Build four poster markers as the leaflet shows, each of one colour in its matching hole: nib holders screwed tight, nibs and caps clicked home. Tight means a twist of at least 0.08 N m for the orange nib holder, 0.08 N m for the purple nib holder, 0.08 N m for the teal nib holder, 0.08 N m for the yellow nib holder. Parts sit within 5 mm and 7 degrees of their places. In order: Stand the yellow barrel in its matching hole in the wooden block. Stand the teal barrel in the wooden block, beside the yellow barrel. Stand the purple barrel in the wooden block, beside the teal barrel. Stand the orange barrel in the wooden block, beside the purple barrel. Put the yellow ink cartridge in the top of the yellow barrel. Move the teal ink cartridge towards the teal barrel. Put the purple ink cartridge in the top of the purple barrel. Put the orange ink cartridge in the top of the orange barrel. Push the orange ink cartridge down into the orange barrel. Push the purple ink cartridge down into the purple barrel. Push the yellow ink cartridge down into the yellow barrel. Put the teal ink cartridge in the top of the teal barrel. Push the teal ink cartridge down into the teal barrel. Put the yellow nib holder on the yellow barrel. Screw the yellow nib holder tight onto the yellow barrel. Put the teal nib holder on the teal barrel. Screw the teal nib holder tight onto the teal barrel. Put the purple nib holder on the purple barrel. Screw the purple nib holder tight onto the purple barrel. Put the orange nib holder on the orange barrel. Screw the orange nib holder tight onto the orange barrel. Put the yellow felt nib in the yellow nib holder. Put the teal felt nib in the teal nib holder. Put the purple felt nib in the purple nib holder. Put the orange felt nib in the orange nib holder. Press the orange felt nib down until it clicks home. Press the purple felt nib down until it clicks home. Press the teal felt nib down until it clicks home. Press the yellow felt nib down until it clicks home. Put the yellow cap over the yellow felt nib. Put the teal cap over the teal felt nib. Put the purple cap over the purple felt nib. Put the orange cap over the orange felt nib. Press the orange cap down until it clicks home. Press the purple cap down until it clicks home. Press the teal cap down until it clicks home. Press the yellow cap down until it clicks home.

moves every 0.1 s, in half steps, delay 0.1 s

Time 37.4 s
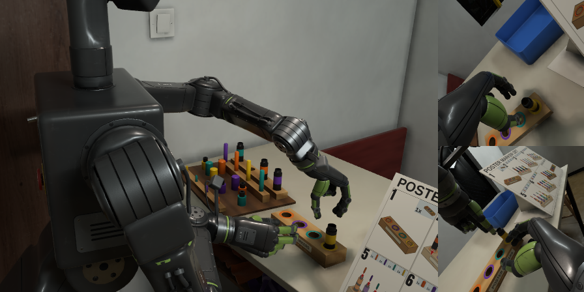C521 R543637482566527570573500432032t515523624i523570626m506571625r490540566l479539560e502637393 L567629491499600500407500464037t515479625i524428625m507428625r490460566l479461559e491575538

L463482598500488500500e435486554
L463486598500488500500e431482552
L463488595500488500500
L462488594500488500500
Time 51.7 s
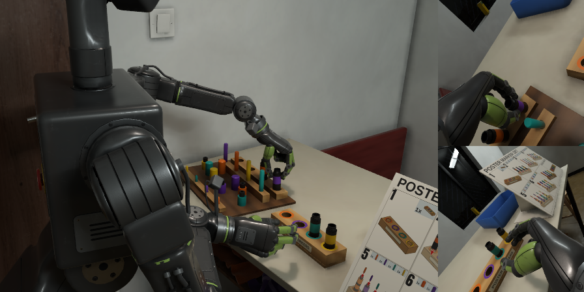C521 R543637482566528570573500431032t515523624i523570626m506571625r490540566l479539560e502638393 L548641562500600499400500499019t514473625i524438626m506439626r490460566l478460559e451574558

Lt501490498i499506498m500502498r500500499l501500499
Lt501488497r500500497l501500497
Li499506498m500503498
L498496497t501489497i499507498m500504498r500500497
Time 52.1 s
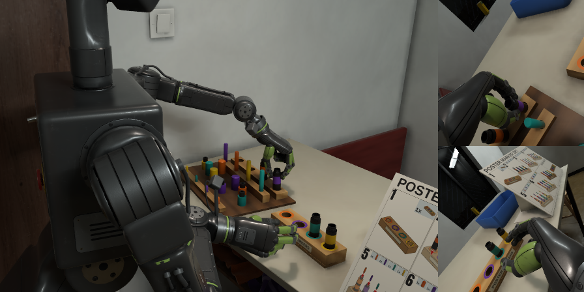C521 R543637482566528570573500431032t515523624i523570626m506571625r490540566l479539560e502638393 L548642562500600499400500499017t515471624i524439626m506438625r490460563l479460557e451574557

Lr500500497l501500498
L498496497l501500498
Lr500500497l500500498
Ll500500498
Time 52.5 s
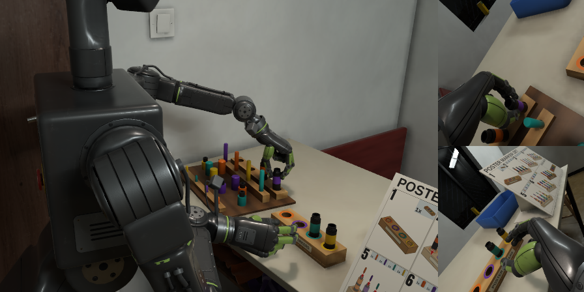C521 R543637482566528570573500431032t515523624i523570626m506571625r490540566l479539560e502638393 L547641562500600499400500499017t514471624i525439626m506439625r491460560l479460555e451574558

L499486498r499499497l500500498
L499468498e499484503
L500442493500496500500l500499498
L500420486501492502500
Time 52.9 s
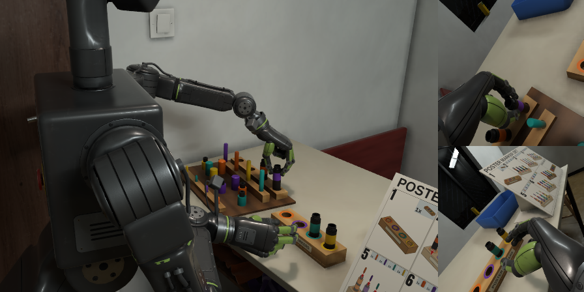C521 R543637482566528570573500431032t515523624i523570626m506571625r490540566l479539560e502638393 L548635562500600499400500498017t514471624i525439626m506439625r490459558l479460553e450571558

L504418463501484502500t502490497r500499499
L512436432500476500500
L516458407500470500500t502489497r500499499l500499499
L518476396498468501500t502488497i498508498m500505498r500499499
